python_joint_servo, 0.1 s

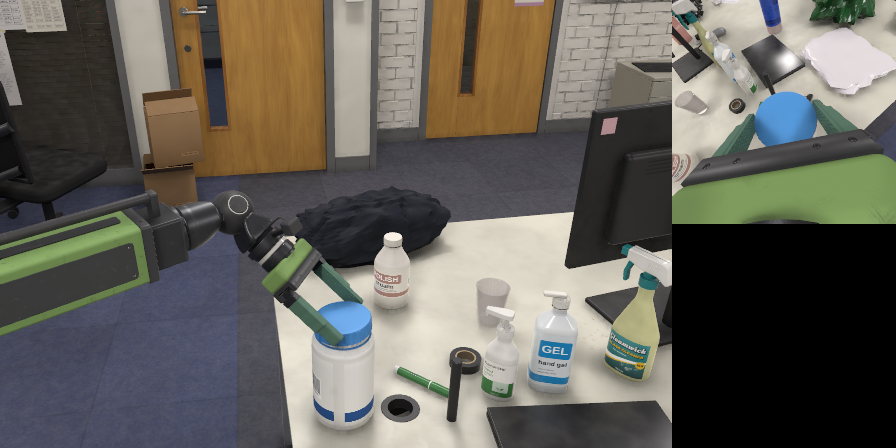R joints 59 34 -45 -66 -112, 241 -649 208, -35 -67 -65, -89 46 0, 95. Torso joints 604. Camera -613 -529 837, 88 -11 -46, -13 -99 -1
arm.servo_j([1.037, 0.034, -0.782, -1.157, -1.960])
arm.gripper.move(0.095)
torso.move(0.604)

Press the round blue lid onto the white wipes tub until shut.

arm.servo_j([1.037, 0.033, -0.786, -1.157, -1.958])
arm.gripper.move(0.085)
